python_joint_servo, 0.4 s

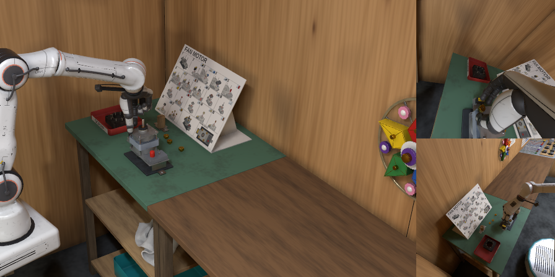R joints 8 6 105 22 63 -94, 599 52 132, 0 0 -100, 65 76 0, 35, tips 23 39 176, 33 95 178, 9 95 178, -14 57 94, -30 55 84. Torso joints 366. Camera -601 -1577 1217, 61 62 -49, 72 -69 2
arm.servo_j([0.135, 0.101, 1.839, 0.387, 1.095, -1.643])
arm.gripper.move(0.035)
arm.move_thumb(0.023, 0.039, 0.176)
arm.move_index(0.033, 0.095, 0.178)
arm.move_middle(0.009, 0.095, 0.178)
arm.move_ring(-0.014, 0.057, 0.094)
arm.move_little(-0.030, 0.055, 0.084)
torso.move(0.366)

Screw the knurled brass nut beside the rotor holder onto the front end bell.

arm.servo_j([0.133, 0.090, 1.813, 0.356, 1.130, -1.622])
arm.gripper.move(0.036)
arm.move_thumb(0.022, 0.038, 0.177)
arm.move_index(0.034, 0.096, 0.178)
arm.move_little(-0.030, 0.056, 0.084)
